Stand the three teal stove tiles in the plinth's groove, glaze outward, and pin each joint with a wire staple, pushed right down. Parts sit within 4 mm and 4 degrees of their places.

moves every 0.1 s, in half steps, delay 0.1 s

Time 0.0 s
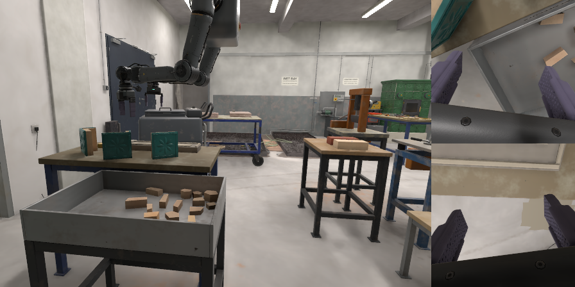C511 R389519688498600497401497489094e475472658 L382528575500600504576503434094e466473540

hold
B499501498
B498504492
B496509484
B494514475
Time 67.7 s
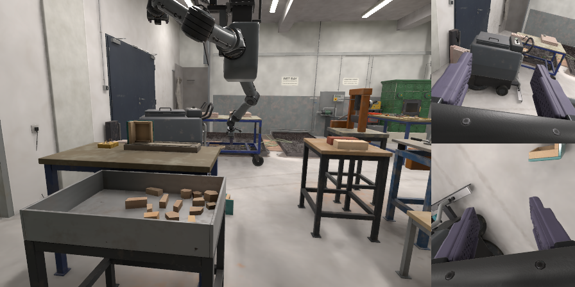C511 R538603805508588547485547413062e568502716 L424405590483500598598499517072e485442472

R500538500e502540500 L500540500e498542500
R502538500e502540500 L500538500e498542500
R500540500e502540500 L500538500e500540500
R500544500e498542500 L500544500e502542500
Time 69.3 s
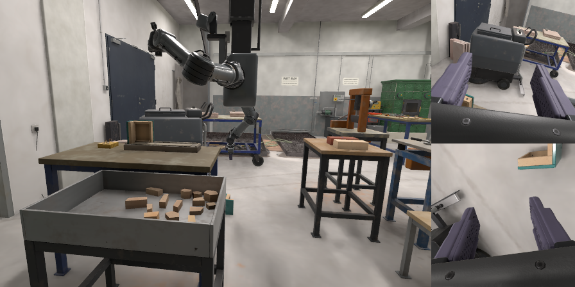C511 R538640806508588547485547413062e568539716 L424442590483500598598499517072e485479472

R500542500e498542500 L500544500e500540500
R500540500e502540500 L500540500e498540500
R500542500e502542500 L500540500e498542500
R500542500e500544500 L500542500e500544500
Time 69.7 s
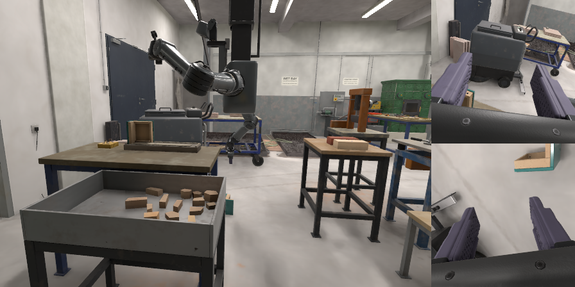C511 R538649806508588547485547413062e568548716 L424451590483500598598499517072e485488472

R500542500e500542498 L500544500e500544500
R500540500e500540500 L500540500e500540500
R500540500e500540500 L500538500e500540500
R500540500e500540500 L500540500e500540500
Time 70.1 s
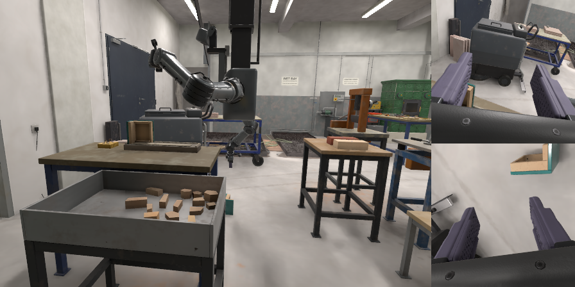C511 R538659806508588547485547413062e568558716 L424461590483500598598499517072e485497472

R500540500e500540500 L500540502e500540500
R500540500e500540500 L500540500e500540500
R500538500e502540500 L500540500e500540500
R500540500e500540500 L500542500e500542500
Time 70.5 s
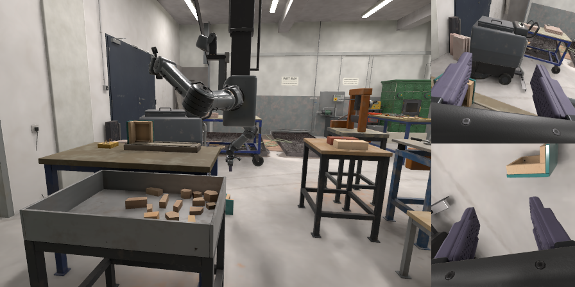C511 R538668806508588547485547413062e568566716 L424469591483500598598499517072e485506472

R500540500e500540500 L500540500e500540500
R500540500e500540500 L500538500e500540500
R500538500e502540500 L500538500e500540500
R500538500e502540500 L500538500e498540500
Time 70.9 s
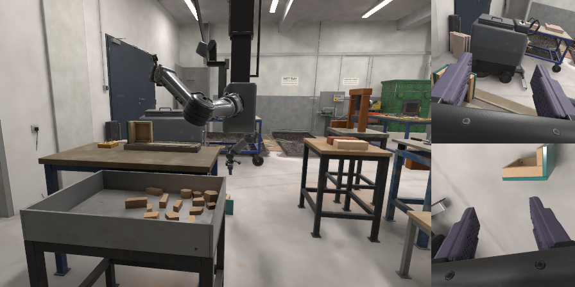C511 R538675806508588547485547413062e568575716 L424477591483500598598499517072e485515472

R500536500e504540499 L500536500e498540500
R500530500e508538498 L500530500e495540503
R500524500e506530499 L500524500e496530501
R500516500e500518500 L500516500e498518500
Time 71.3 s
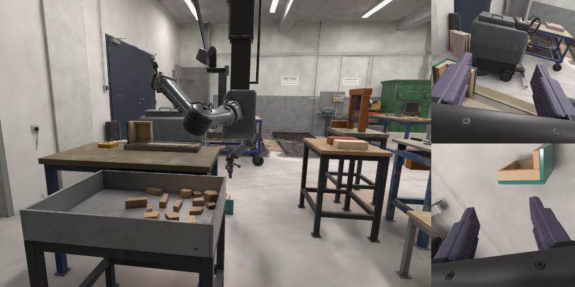C511 R538684805508588547485547413062e569584716 L424486591483500598598499517072e484524473

R500510500e498508500 L500510500e500508500
hold
hold
hold
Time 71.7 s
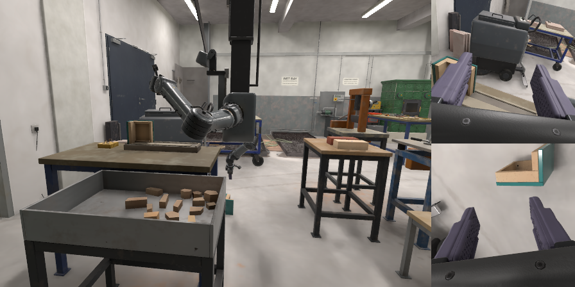C511 R538686805508588547485547413062e569586716 L424488591483500598598499517072e484526473

R500504500 L500504500
R500514500e500514500 L500512500e500512500
R498524500e500526500 L500524500e500526500
R500534500e500536500 L500536500e498538500
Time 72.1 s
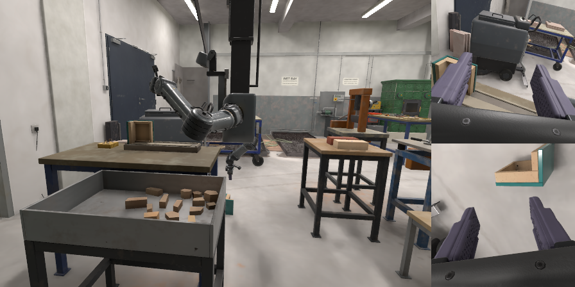C511 R538689805508588547485547413062e569587716 L424490591483500598598499517072e484527473

R500542500e498540500 L500544500e502540500
R500552500e494544501 L500552500e505542497
R500550500e494544501 L500548500e504542499
R500544500e498542500 L500544500e500542500
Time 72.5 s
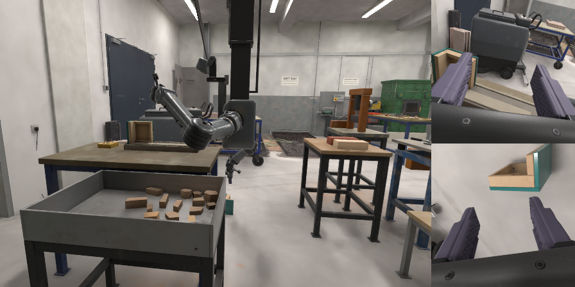C511 R538697806508588547485547413062e568596716 L424499591483500598598499517072e485536472

R500540500e500540500 L500540500e500542500
R502542500e500540500 L500542500e500540500
R502540500e502540500 L500540500e500540500
R500540500e502542500 L500540500e500542500
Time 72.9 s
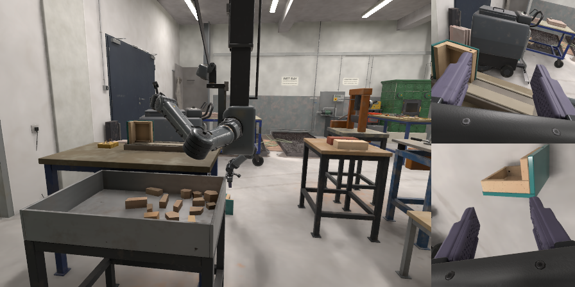C511 R538708806508588547485547413062e568605716 L424510591483500598598499517072e485545472

R500542500e502542500 L500542500e498542500
R500546500e498544500 L500544500e500544500
R500544500e498542500 L500544500e500544500
R500542498e500542500 L500542500e500542500
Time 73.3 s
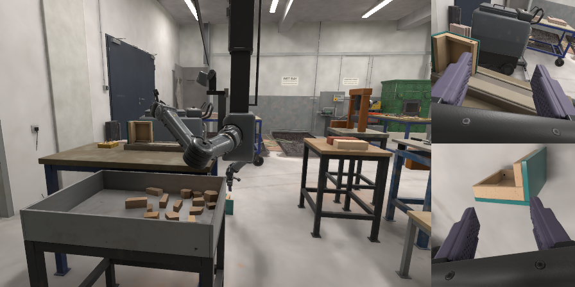C511 R538716806508588547485547413062e568615716 L424518590483500598598499517072e485554472

R500538500e502540500 L500540500e500540500
R500540500e500542500 L500540500e500540500
R500540500e500542500 L500540500e500542500
R500542500e500542500 L500540500e500542500
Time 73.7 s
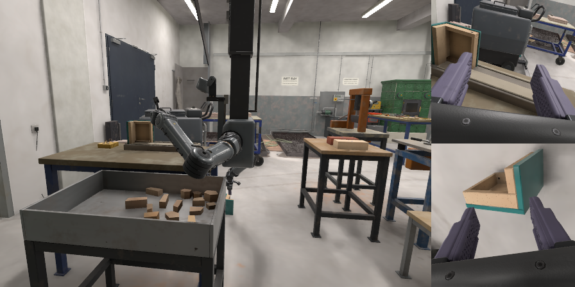C511 R538726805508588547485547413062e568624716 L424528591483500598598499517072e485564472

R500540500e502542500 L500540500e500542500
R500534500e506540499 L500536500e496542501
R500526500e508534498 L500526500e495536503
R500514500e504520499 L500514500e496520501
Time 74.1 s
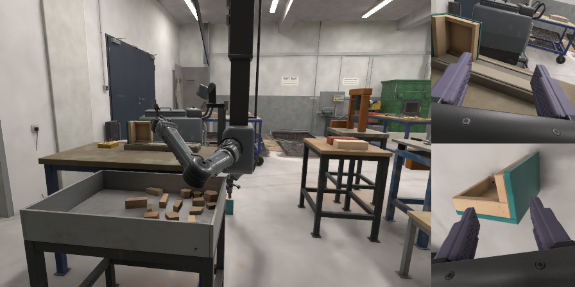C511 R538734805508588547485547413062e569633716 L424536590483500598598499517072e484573473

L500504500
hold
hold
hold
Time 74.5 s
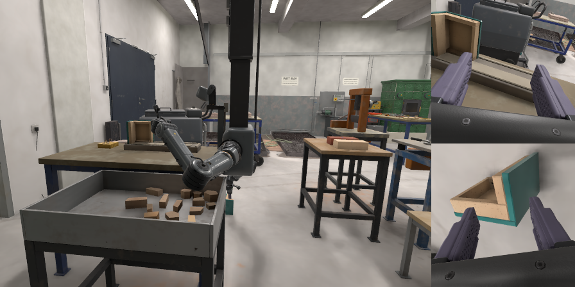C511 R538735805508588547485547413062e569635715 L424537591483500598598499517072e484575473

R506520511
R513536522502502500500
R513540526
R511538524502502500500
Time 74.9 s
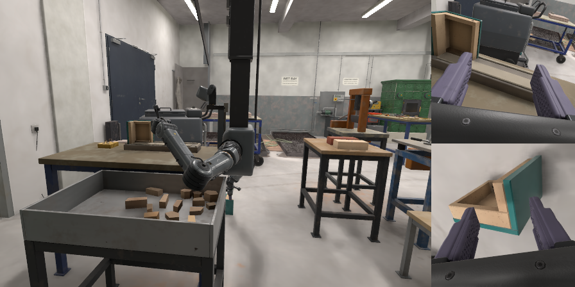C511 R540740808508588547485548414062e566636718 L424537590483500598598499517072e484575473

R507532517
R505526507
R503524504
R502524502
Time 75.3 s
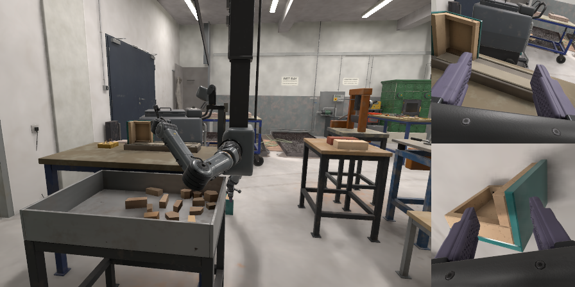C511 R541747812509588548484548414062e556638722 L424537591483500598598499517072e484575473

R498524502
R499524504
R499524504
R500520502
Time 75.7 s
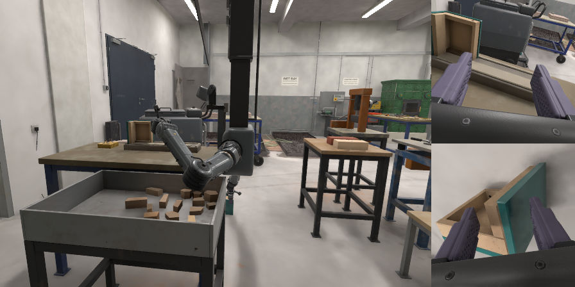C511 R542753812509588548484548414062e547638725 L424537590483500598598499517072e484575473

R500510500
hold
hold
R504502499500500500460
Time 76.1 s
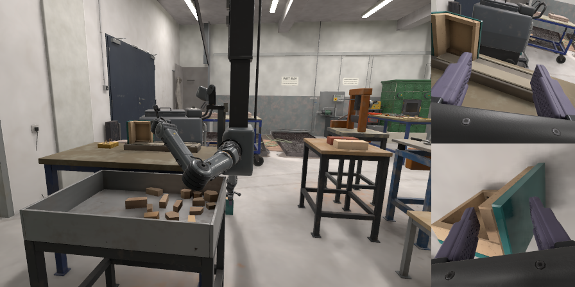C511 R541754813508588548484548414062e536637728 L424537591483500598598499517072e484575473

R500502500500500500460e500502498
R496500501500500500460e505502497
hold
R500500500500500500460
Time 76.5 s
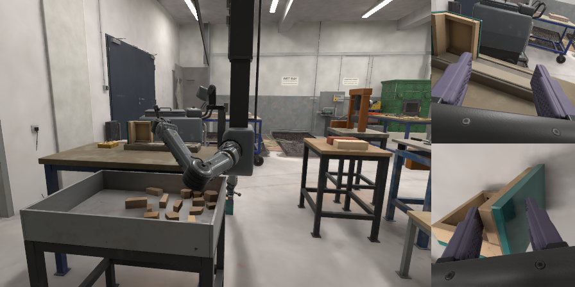C511 R541755812509587548484549414046e536637728 L424537591483500598598499517072e484575473

R502502498500500500460
R502502498502500500490
R502502498502500500490
R502502498502500500490
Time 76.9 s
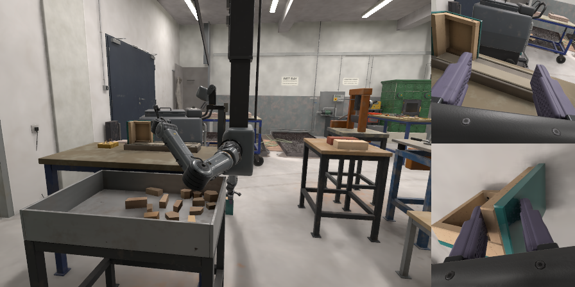C511 R541754813508588547484548414041e536637728 L424537591483500598598499517072e484575473

hold
hold
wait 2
R501500496504500499500
R499500486e556512474
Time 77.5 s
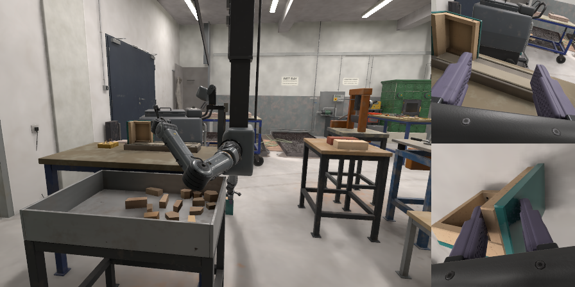C511 R541754812508588546484547413041e537637728 L424537591483500598598499517072e484575473

R497502476e558510474
R496504470e554510473
R495504466500500500490
R495506462
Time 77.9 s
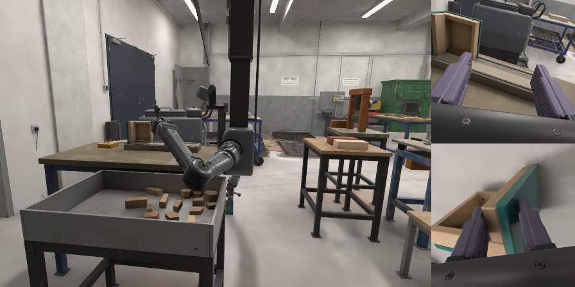C511 R541754809509587548484549414038e550639723 L424537591483500598598499517072e484575473

R494506460
R494508458500498500490
R494508458500498500490
R494508460498500500490
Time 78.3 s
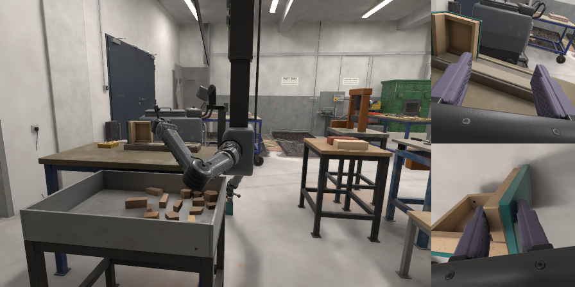C511 R539754801509587549484549415035e558640717 L424537591483500598598499517072e484575473

R495506462
R493504463498500500490
R495504462498500500490
R495504464498500500490
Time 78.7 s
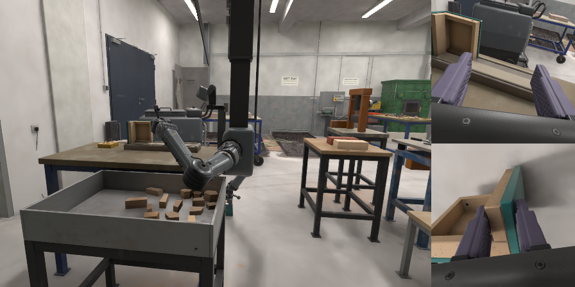C511 R538754794509587549484549415033e564641712 L424537591483500598598499517072e484575473

R495504464
R493504467
R496502478
hold
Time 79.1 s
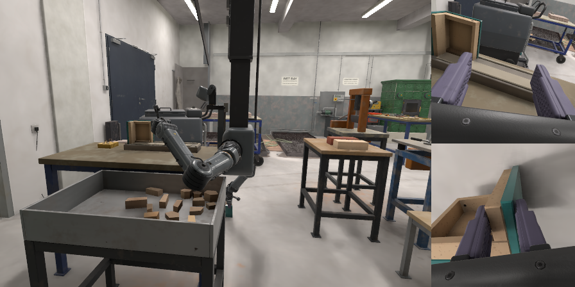C511 R537754787509587548484549415032e567641708 L424537591483500598598499517072e484575473

hold
hold
R501502504492500502500
R501500506486500503500
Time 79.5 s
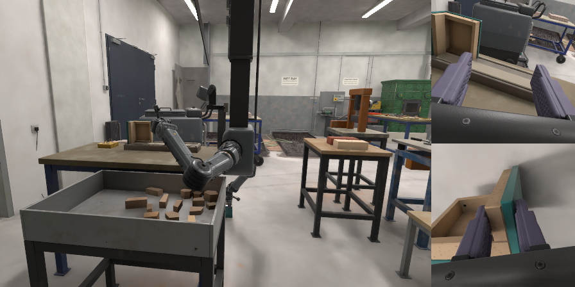C511 R537754785509587548484549414032e568641708 L424537591483500598598499517072e484575473

R501500506482500504500
R500500502480500502500
R500500502480500502500
R500502500482500502500
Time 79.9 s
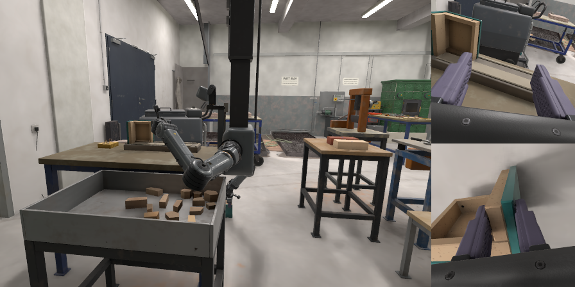C511 R537753788507592539483540410031e566640711 L424537591483500598598499517072e484575473

R500502502482500502500
R502504502482500502500
R502504502482500502500
R502504500482500502500
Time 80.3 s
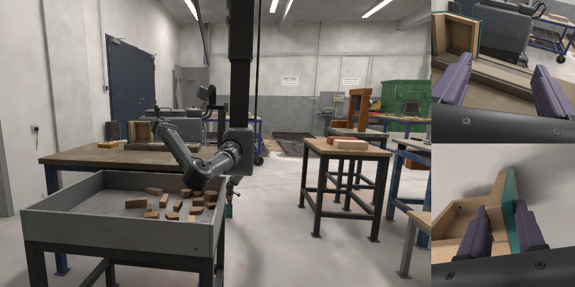C511 R537753789505597524481525405031e561639717 L424537591483500598598499517072e484575473

R502506500482498502490
R503506504484500501500
R504506507486500501500
R502506500486500501534e420476547
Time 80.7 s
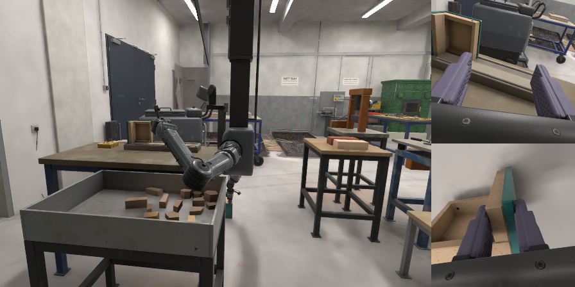C511 R537753791502599510481511402030e551636726 L424537591483500598598499517072e484575473

R500506492492500500500
hold
R504504497
hold
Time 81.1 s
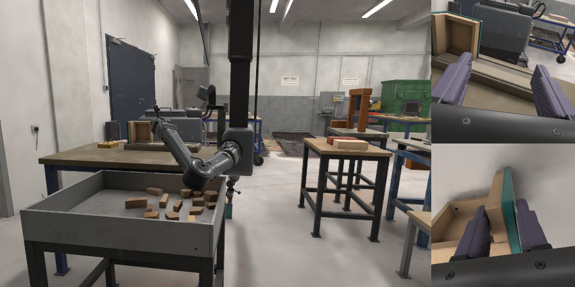C511 R537753791500600503481503402034e540633733 L424537591483500598598499517072e484575473

hold
R500494508502500500506
R500478508e534496495
R500464500
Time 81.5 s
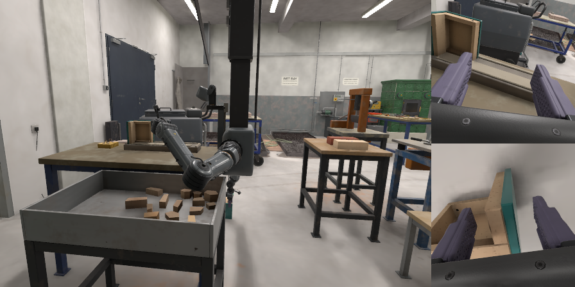C511 R537754791501600504481504402070e542633732 L424537590483500598598499517072e484575473

R501456496500496500500
R504458497500492498500
R499472506503482493500
R490488512506474491500
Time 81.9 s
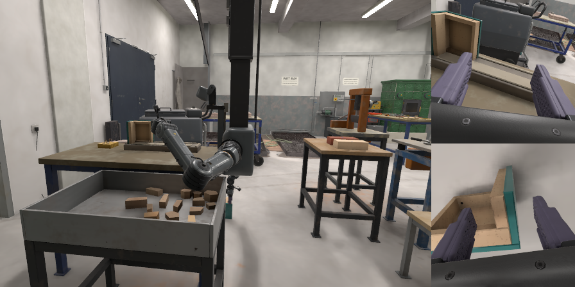C511 R538745791502600504484505401070e555632729 L424537590483500598598499517072e484575473

R489496515506468489500
R493500514508466488500
R496500513508466488500
R498500513507466486500
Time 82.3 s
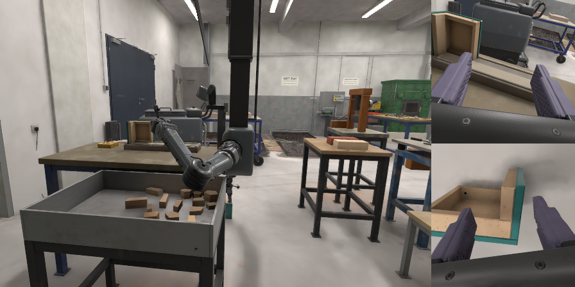C511 R536743794508599511507510401070e556630730 L424537591483500598598499517072e484575473

R495498513508466488500
R493498514508466488500
R493498514508466488500
R493498514508466488500
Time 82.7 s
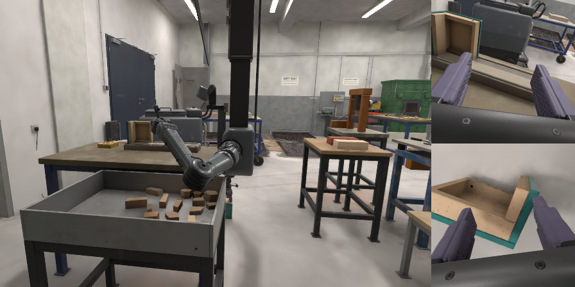C511 R535743796513597518531513406070e556629731 L424537591483500598598499517072e484575473

R495498513508466488500
R495498513507468486500
R493498514507468486500
R491498514508466488500
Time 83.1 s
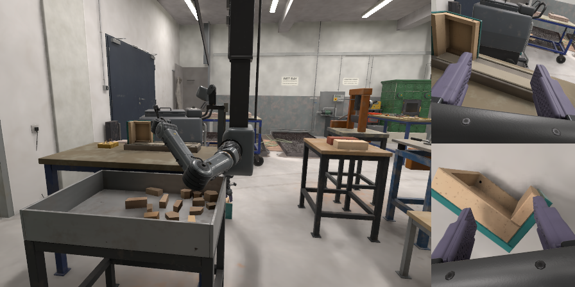C511 R534742799517594528558514420070e557627733 L424537590483500598598499517072e484575473

R492498512508466488500
R493498514508466488500
R493498514506466489500
R493498514508466488500
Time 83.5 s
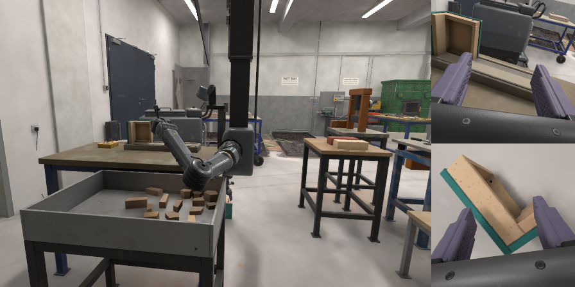C511 R532742803517591538578511438070e557624735 L424537590483500598598499517072e484575473

R491498514508466488500
R490500512508466488500
R490498512508468488500
R492498512506470489500
